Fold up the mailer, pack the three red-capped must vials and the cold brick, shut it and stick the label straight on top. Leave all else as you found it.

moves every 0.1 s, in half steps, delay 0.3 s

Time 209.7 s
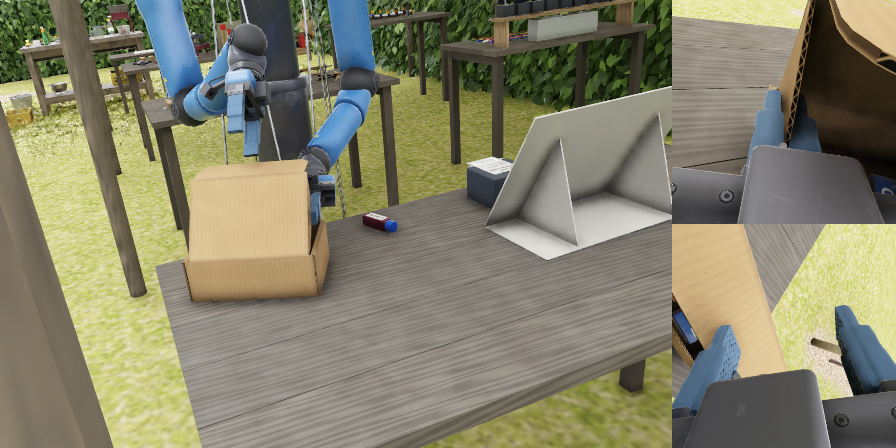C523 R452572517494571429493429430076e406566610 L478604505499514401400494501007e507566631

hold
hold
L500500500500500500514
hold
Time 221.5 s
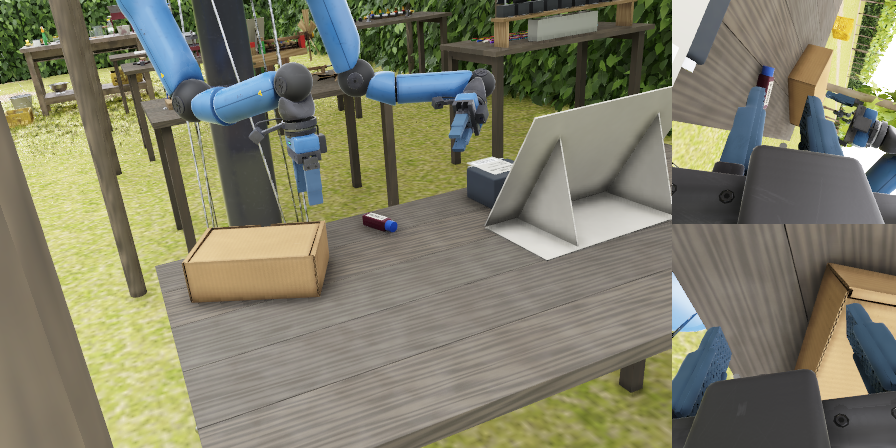C523 R476605538502600495529495405092e412559589 L565600595464541416485409462030e506565646

L547502553510468519500
L516500518
hold
hold
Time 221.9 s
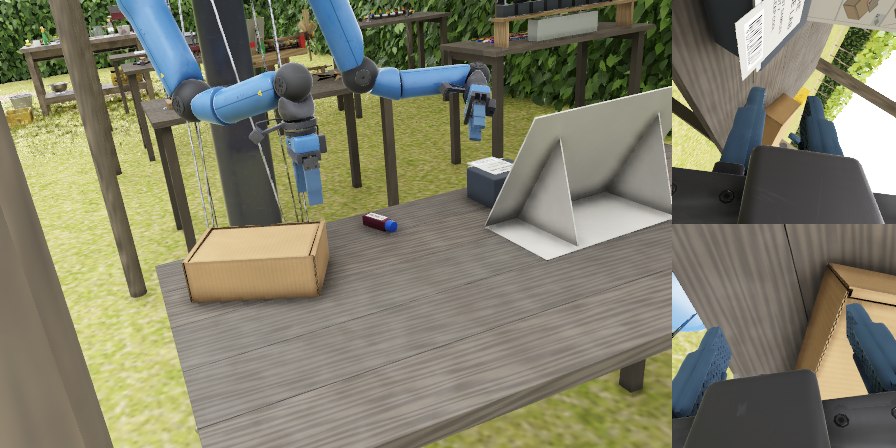C523 R476605538502600495529495405092e412559589 L578601612485543411519413455030e509564651

L500500498
hold
L502502500
hold
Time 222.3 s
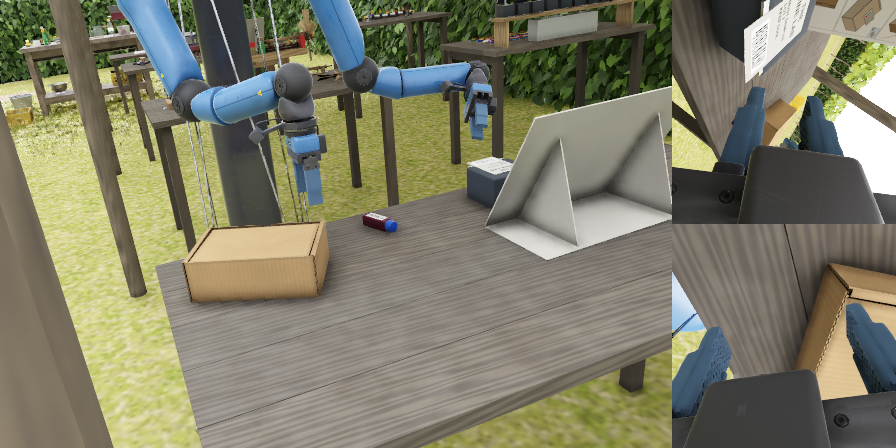C523 R476606538502600495529495405092e412559589 L579600611485544411519413454030e509564651

hold
hold
L501528494496500498500
L502556486494498497500
L499562474494498497500
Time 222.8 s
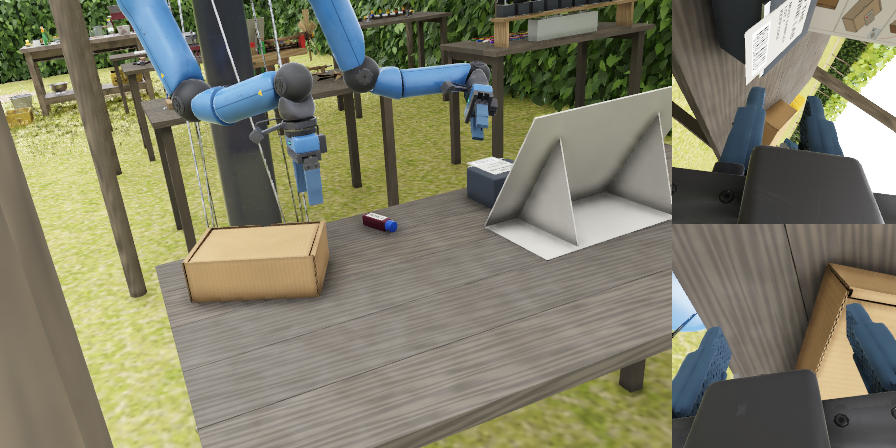C523 R476605538502600495529495405092e412559589 L579601611485544411519413454030e510564651

L498552466494500497470
L498536464494500497500
L497520470
L498508484
